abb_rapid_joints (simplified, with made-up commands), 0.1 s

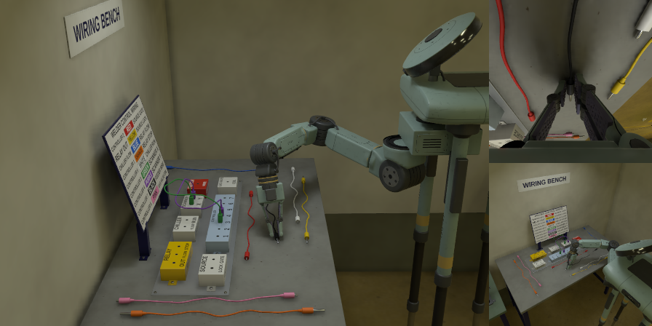R joints 53 98 -83 114 -63 80 145, 636 119 23, -13 34 -93, -99 -11 10, 14. Torso joints 598. Base. Camera 641 1672 877, 5 -93 -37, -100 -4 -3
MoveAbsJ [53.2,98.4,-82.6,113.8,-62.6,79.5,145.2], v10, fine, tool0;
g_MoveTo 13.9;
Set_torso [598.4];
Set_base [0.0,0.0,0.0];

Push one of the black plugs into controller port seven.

MoveAbsJ [53.2,98.2,-82.7,113.8,-63.0,79.3,145.1], v10, fine, tool0;
g_MoveTo 0.3;
